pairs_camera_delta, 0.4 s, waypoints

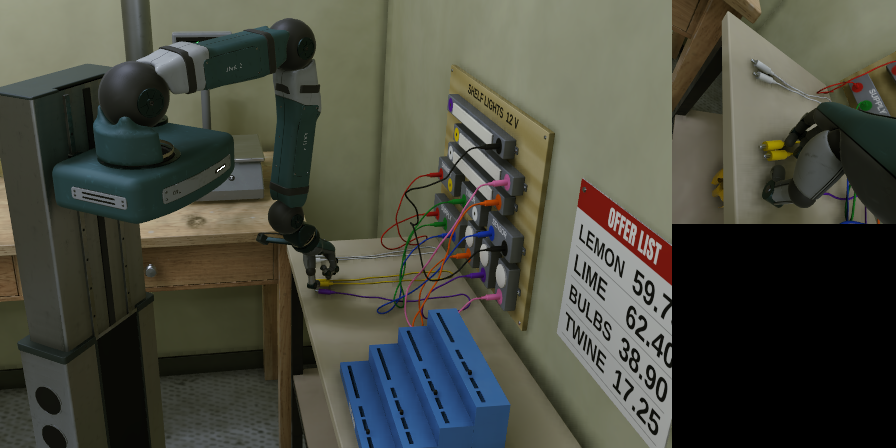R -28 140 1765, 13 94 31, 56 -33 76, 18, tips 17 24 107, 17 70 108, 6 43 74. Base. Camera 854, 2 -91 -41

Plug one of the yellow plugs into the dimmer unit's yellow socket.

position x=-9 y=+3 z=+0 rotation rx=+0.1 ry=-0.3 rz=+0.1 grip=-1 thumb thumb_x=+0 thumb_y=+0 thumb_z=+0 index index_x=+0 index_y=+0 index_z=+0 middle middle_x=+0 middle_y=+0 middle_z=-1
